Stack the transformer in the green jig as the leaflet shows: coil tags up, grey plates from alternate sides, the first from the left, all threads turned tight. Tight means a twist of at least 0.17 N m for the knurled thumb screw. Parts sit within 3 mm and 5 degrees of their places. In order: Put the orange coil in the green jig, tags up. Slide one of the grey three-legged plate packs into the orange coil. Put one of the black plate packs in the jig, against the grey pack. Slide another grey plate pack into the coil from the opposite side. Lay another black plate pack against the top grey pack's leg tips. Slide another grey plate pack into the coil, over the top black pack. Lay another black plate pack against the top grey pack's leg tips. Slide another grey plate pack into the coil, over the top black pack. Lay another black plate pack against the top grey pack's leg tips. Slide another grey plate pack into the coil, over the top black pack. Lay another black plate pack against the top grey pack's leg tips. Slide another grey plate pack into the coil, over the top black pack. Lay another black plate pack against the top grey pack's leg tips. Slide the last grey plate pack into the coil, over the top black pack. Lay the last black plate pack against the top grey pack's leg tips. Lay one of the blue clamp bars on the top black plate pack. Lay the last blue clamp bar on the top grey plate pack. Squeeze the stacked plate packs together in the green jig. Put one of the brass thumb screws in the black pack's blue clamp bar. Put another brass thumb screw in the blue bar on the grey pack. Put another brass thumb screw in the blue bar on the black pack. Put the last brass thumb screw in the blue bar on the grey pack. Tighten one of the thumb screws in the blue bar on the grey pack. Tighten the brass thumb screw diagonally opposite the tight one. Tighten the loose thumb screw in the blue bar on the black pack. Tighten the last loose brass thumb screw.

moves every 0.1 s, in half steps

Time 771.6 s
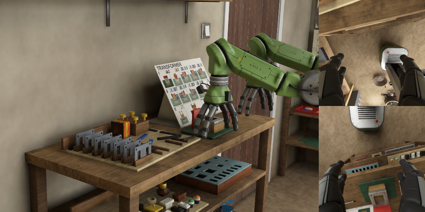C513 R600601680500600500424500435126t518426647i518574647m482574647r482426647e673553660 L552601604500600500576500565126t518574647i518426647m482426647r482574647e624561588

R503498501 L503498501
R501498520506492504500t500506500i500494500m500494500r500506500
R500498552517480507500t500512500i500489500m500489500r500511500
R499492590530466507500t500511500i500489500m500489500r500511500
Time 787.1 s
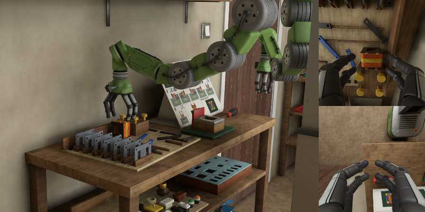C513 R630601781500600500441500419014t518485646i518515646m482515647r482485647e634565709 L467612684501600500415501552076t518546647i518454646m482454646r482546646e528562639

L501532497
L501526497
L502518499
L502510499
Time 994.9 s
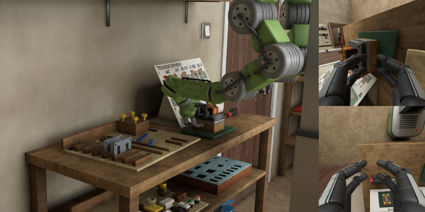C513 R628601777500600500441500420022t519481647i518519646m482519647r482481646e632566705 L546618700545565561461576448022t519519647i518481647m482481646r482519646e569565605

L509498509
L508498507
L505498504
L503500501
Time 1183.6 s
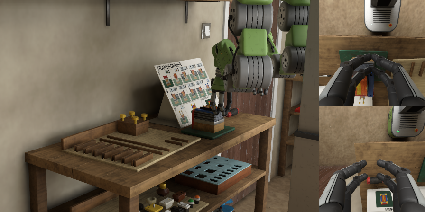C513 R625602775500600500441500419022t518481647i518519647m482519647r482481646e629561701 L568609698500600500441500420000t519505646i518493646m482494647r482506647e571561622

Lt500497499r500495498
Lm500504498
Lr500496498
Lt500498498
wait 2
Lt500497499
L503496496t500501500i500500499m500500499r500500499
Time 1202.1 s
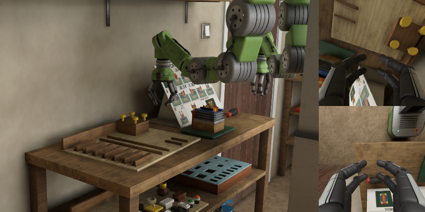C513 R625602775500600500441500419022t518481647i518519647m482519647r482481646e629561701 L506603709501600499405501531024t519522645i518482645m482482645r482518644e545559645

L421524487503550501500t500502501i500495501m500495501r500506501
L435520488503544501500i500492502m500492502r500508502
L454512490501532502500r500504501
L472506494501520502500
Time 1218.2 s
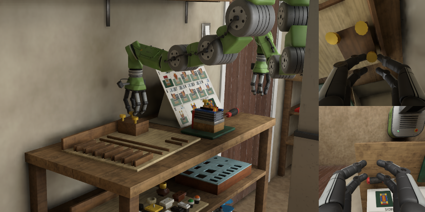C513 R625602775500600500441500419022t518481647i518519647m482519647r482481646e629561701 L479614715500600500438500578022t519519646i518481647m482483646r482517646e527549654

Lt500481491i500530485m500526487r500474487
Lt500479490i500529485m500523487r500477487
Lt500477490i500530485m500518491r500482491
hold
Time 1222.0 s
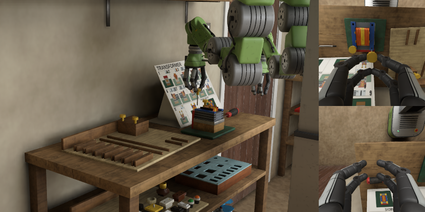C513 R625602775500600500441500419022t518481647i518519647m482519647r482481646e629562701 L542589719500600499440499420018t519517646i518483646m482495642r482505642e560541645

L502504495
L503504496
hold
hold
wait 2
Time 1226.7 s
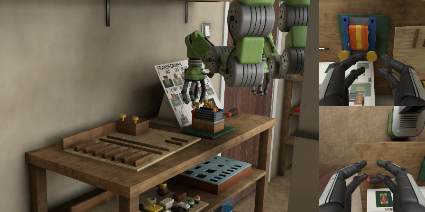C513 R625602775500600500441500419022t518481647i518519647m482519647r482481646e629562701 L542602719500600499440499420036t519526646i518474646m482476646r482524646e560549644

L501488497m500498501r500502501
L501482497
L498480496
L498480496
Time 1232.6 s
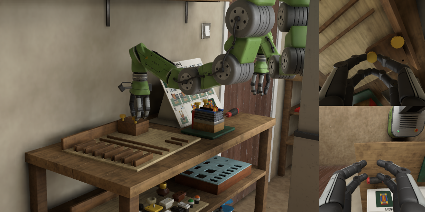C513 R625602775500600500441500419022t518481647i518519647m482519647r482481646e629562701 L485614692500600500460500592018t519517646i518483646m482495642r482505642e536566636

L501490497
L501480497
L501466497
L501454497
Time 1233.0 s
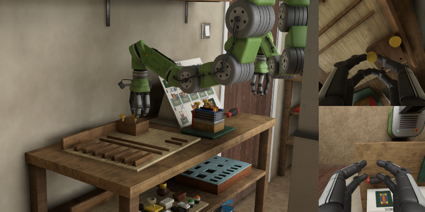C513 R625602775500600500441500419022t518481647i518519647m482519647r482481646e629562701 L485610692500600500460500592018t519517646i518483646m482495642r482505642e536564636

L501442497500498500500
L503434496500496500500
L509428500500488500500
L518428504500478500500
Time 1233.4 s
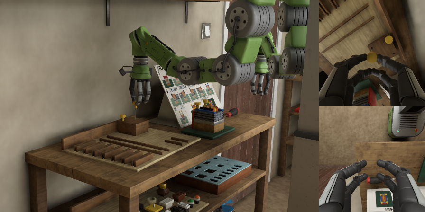C513 R625602775500600500441500419022t518481647i518519647m482519647r482481646e629562701 L486596692499600500456499590018t519517646i518483646m482495642r482505642e536557637

L536430509500464500500
L555438515499452498500
L574452521499442498500
L585464526499436498500
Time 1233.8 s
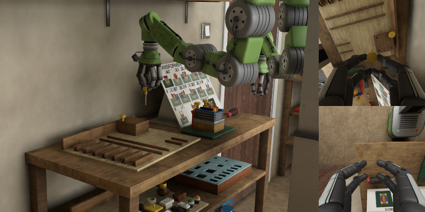C513 R625602775500600500441500419022t518481647i518519647m482519647r482481646e629562701 L497583696499600500428499570018t519517646i518483646m482495642r482505642e541546637

L594476530500432500500
Re498502501 L597486531500432500500e548458498
L599494530501434497500e543474500
L599498530501434497500e538498508
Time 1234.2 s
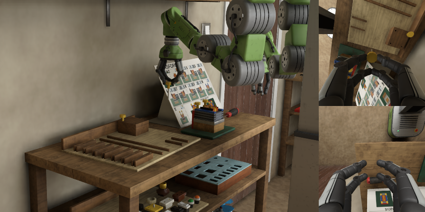C513 R625601775500600500441500419022t518481647i518519647m482519647r482481646e629562702 L518579703499600500403499525018t519517646i518483646m482495642r482505642e552538637

L599502530499434498500e536508513
L599502530499434498500e537502515
Re499492498 L599504530500434500500e535504516
Re499494498 L599508530502432499500e535500516
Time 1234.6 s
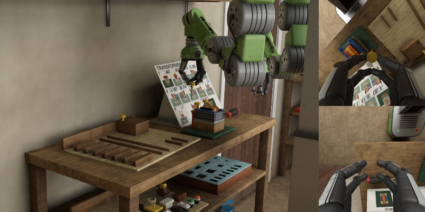C513 R625602775500600500441500419022t518481647i518519647m482519647r482481646e629561701 L540580711498600499403498475018t519517646i518483646m482495642r482505642e561540640

L596512529502434499500e533504517
L593518529501436497500
L580522524501442497500
L564522519502450499500
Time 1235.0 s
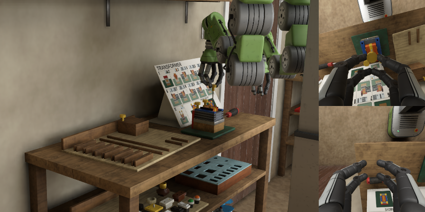C513 R625602775500600500441500419022t518481647i518519647m482519647r482481646e629561701 L558583717499600499423499437018t519517646i518483646m482495642r482505642e568540643

L544520511502464499500
L525514505502478499500
L512508501502488499500
hold
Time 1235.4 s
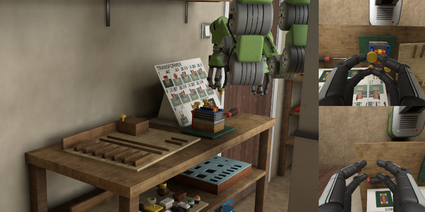C513 R625602775500600500441500419022t518481647i518519647m482519647r482481646e629561701 L567588720499600500441499419018t519517646i518483646m482495642r482505642e570540644

hold
hold
hold
L502500495
L502502495
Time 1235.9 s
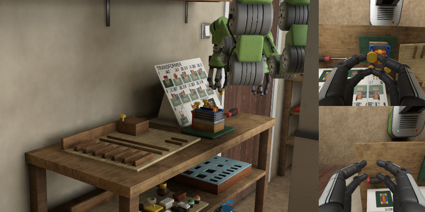C513 R625602775500600500441500419022t518481647i518519647m482519647r482481646e629561701 L567588720499600500441500419018t519517646i518483646m482495642r482505642e570540644

L502504495
L504504494
L504504495
L503502496
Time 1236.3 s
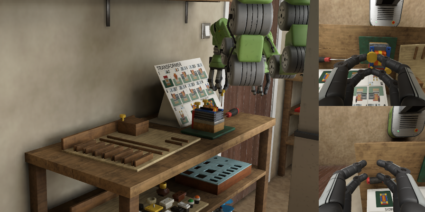C513 R625602775500600500441500419022t518481647i518519647m482519647r482481646e629561701 L568589719500600500441500419018t519517646i518483646m482495642r482505642e571541643

hold
L500500496
hold
hold
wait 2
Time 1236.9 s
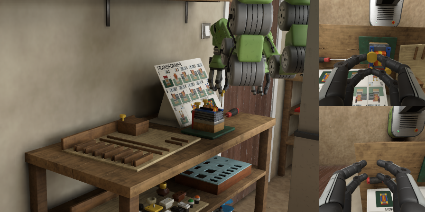C513 R625602775500600500441500419022t518481647i518519647m482519647r482481646e629561701 L567590719500600500441500419018t519517646i518483646m482495642r482505642e571541643

L501500497
L500504496
L500508496
L500510496
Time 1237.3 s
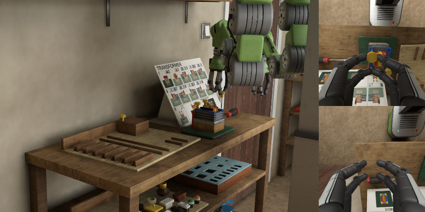C513 R625602775500600500441500419022t518481647i518519647m482519647r482481646e629561701 L567591719500600500441499419018t519517646i518483646m482495642r482505642e571542643

L501510497
L499508498
L501508497
L500510496
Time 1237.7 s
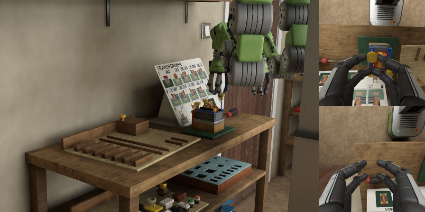C513 R625602775500600500441500419022t518481647i518519647m482519647r482481646e629561701 L567594719499600500441500419018t519517646i518483646m482495642r482505642e571543643

L500510496
L501510497
L501510497
L501508497
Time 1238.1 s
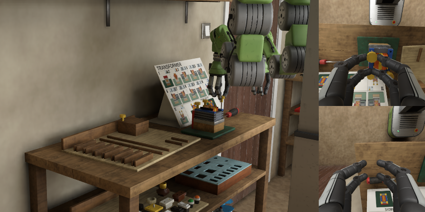C513 R625602775500600500441500419022t518481647i518519647m482519647r482481646e629561701 L567596719500600500441500419018t519517646i518483646m482495642r482505642e571545643

L500508496
L500510496
L501510497
L501510497
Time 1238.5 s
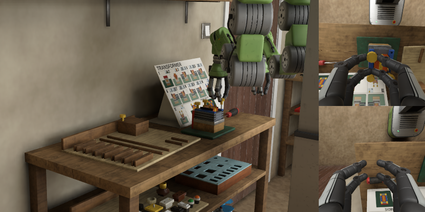C513 R625602775500600500441500419022t518481647i518519647m482519647r482481646e629561701 L567599719500600500441500419018t519517646i518483646m482495642r482505642e571546642

L501508497
L501508497
L501510497
L501510497
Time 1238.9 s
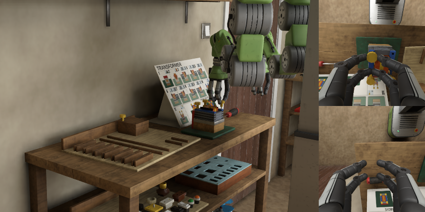C513 R625602775500600500441500419022t518481647i518519647m482519647r482481646e629561701 L567601719500600500441499419018t519517646i518483646m482495642r482505642e571547642

L501506497
L500504496
hold
hold
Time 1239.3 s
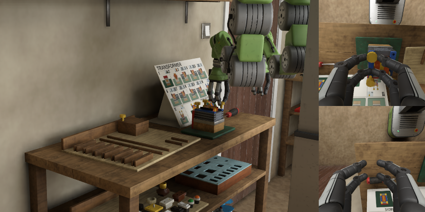C513 R625602775500600500441500419022t518481647i518519647m482519647r482481646e629561701 L567602719500600500441500419018t519517646i518483646m482495642r482505642e571548642

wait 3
Lt500484493i500523490m500514493r500486493
Lt500495498i500507498m500504498r500496498
Lt500501500i500499500m500499500r500501500
Lt500501500i500499500m500499500r500501500
L501500497t500502500i500499500m500499500r500501500
Lt500502500i500499500m500498500r500502500
Lt500506500i500495500m500491501r500509501
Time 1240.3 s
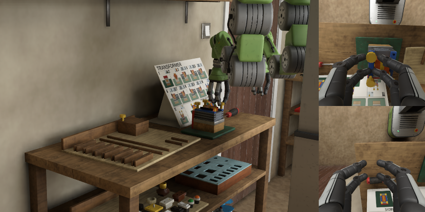C513 R625602775500600500441500419022t518481647i518519647m482519647r482481646e629561701 L567602719500600500441500419025t519520646i518479646m482492643r482508642e571548642

Li500493500m500486503r500514503
Lm500486503r500514503
Lt500502500i500498500m500490502r500510502
L501496497m500494501r500506501
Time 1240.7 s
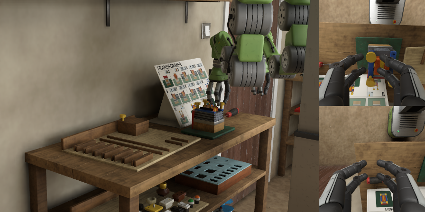C513 R625602775500600500441500419022t518481647i518519647m482519647r482481646e629561701 L567602719500600500441500419037t519525646i518473647m482478646r482522645e571548642

L501492497i500501500r500503501
L501488497r500502501
L499484498
L499480498
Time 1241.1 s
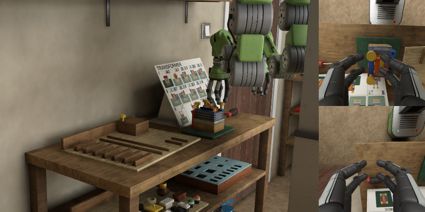C513 R625602775500600500441500419022t518481647i518519647m482519647r482481646e629561701 L567600719500600500441500419037t519526646i518474647m482475646r482526646e571547642

L501482497
L500486496
L500492496
hold
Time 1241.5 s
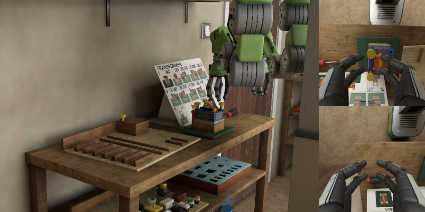C513 R625602775500600500441500419022t518481647i518519647m482519647r482481646e629561701 L567597719499600500441500419036t519526646i518474647m482475646r482526647e571546642

hold
hold
hold
L491492496500508500500
L478486493500516500500
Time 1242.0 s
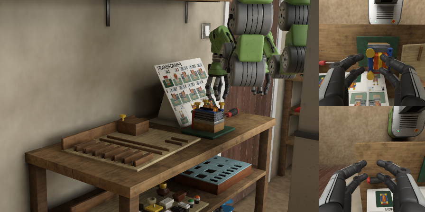C513 R625602775500600500441500419022t518481647i518519647m482519647r482481646e629561701 L566596719500600500438500422036t519526646i518474647m482475646r482526647e570545643

L459484490500528500500
L438484485500540500500e477508498
Re499500503 L421486482500550500500e470514498
L409490479500556500500
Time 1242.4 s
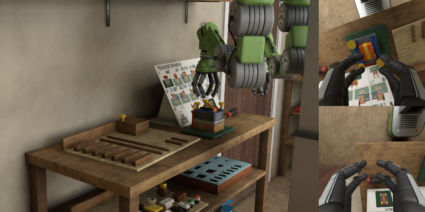C513 R625602775500600500441500419022t518481647i518519647m482519647r482481646e629562701 L551593716500600500416500446036t519526646i518474647m482475646r482526647e565547642

L401496479500560500500
L400502477498562501500
L401504479501560502500
L401506479501560502500
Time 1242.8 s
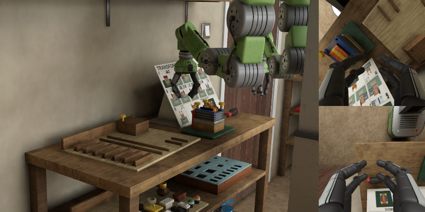C513 R625602775500600500441500419022t518481647i518519647m482519647r482481646e629561701 L529594712500600500401500490036t519526646i518474647m482475646r482526647e556550641

L403508478501560502500
L402510476501560502500
L401512479501560502500
L401512479501560502500
